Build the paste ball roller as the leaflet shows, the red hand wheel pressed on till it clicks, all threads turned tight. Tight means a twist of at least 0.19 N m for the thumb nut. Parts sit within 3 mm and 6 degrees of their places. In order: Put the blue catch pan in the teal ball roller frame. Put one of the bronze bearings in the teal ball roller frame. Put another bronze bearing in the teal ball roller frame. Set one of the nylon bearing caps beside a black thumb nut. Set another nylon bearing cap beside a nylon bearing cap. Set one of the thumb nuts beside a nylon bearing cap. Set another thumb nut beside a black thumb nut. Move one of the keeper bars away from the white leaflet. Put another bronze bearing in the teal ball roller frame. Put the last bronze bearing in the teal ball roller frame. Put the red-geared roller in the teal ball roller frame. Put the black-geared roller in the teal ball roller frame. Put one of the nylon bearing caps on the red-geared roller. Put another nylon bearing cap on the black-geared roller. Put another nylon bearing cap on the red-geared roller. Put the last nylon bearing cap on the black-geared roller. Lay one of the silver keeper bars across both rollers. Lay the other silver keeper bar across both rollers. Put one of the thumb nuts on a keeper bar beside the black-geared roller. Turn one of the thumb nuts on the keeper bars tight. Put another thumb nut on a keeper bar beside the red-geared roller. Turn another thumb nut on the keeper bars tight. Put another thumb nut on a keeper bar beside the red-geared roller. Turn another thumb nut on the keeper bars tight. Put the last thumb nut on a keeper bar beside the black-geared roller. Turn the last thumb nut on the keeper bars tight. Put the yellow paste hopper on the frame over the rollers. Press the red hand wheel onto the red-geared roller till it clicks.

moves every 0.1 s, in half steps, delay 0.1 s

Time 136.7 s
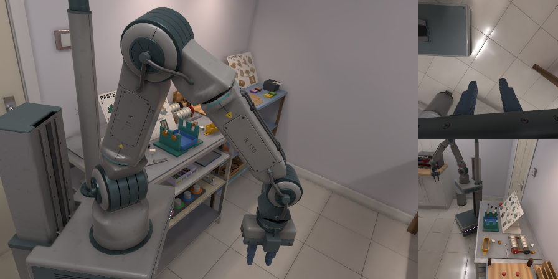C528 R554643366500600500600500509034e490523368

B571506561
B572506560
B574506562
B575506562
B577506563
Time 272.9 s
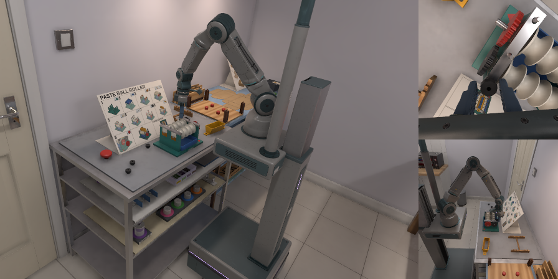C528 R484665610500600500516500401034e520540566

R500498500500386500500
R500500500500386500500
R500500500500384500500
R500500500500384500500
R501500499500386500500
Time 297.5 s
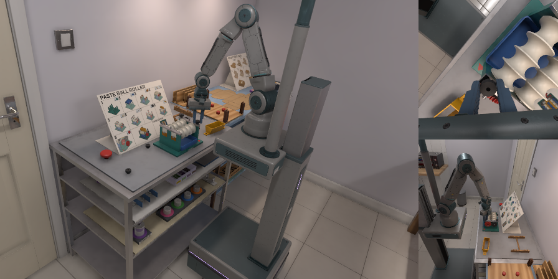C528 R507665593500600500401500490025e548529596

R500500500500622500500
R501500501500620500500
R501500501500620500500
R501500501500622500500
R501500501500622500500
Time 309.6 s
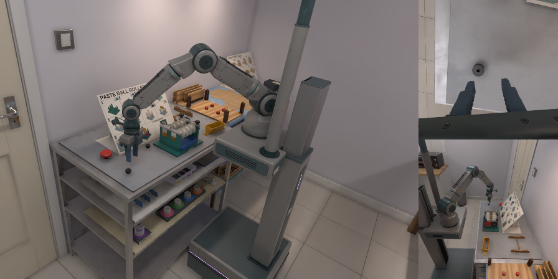C528 R438681514500600501527499596041e503567534

R496534493499476501500
hold
R501498501500500500500
R501498501
hold
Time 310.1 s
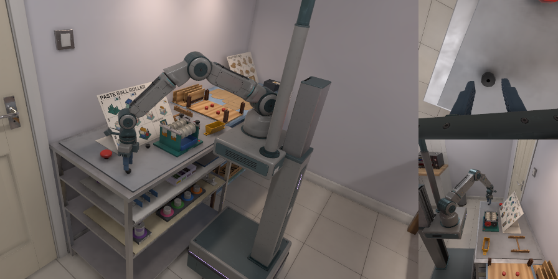C528 R436688511500600500506500600041e500574534

R500504500
R500518500
R500534500
R500538500
R500528500
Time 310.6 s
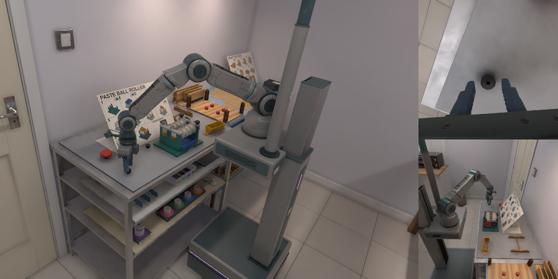C528 R435692511500600500506500600041e499576534

R501514501
R500504500
hold
R500500500500500500460
hold
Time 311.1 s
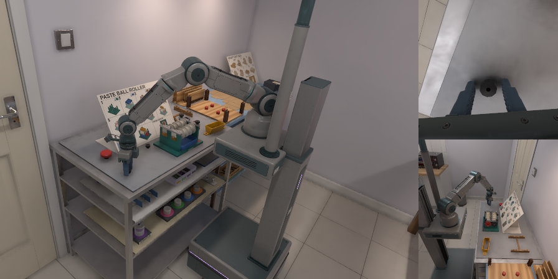C528 R435696511500600500506500600041e498579534

hold
hold
R501498501
R501484501
R500470500e510480495
R500462500
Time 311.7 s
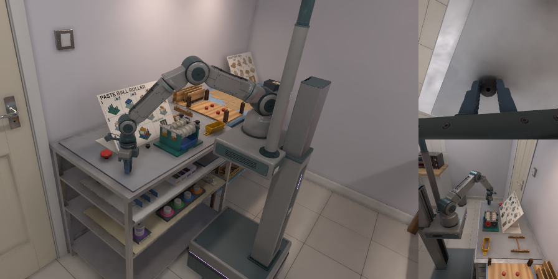C528 R435694511500600500506500600025e498578534

R501466499
R500478500
hold
hold
hold
R510494512500484500500
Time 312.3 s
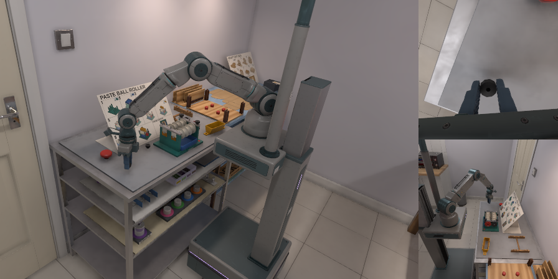C528 R435688511500600500506500600025e500574533

R522486523500464500500
R535474539500440500500
R545466548500424500500
R552462555500414500500
R554462557500410500500
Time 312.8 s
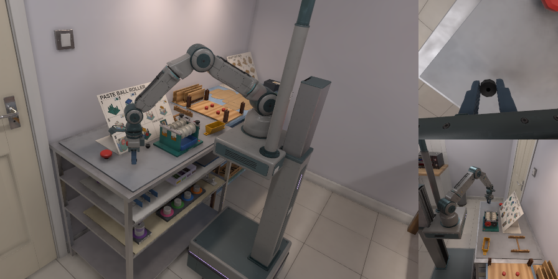C528 R442684518500600500468500595025e502565541

R554462557500410500500
R553462558501410499500
R554462556501410499500
R552464555499410499500
R554464556499410499500
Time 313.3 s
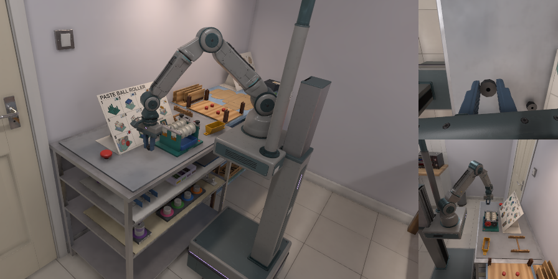C528 R456674533500600500410500543025e509550558

R553462558500408500500
R554462557501408499500
R554462557501410499500
R553464558500410500500
R551464557500410500500
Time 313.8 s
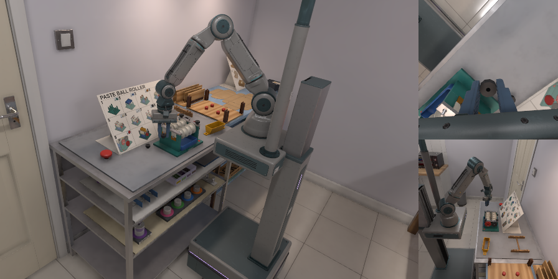C528 R470664547500600501407501463025e521540575

R552464555500410500500
R551464554500412500500
R544474547500422500500
R533490534500436497500
R518514519500448497500
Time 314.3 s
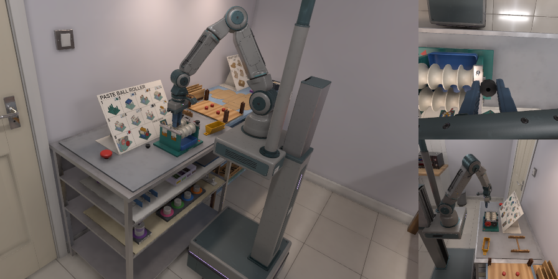C528 R483655561499600500459500409025e536532589

R509530508500458500500e486514515
R503530503500474500500e483514503
R503520500500486500500e487510502
R500512500
R499508501
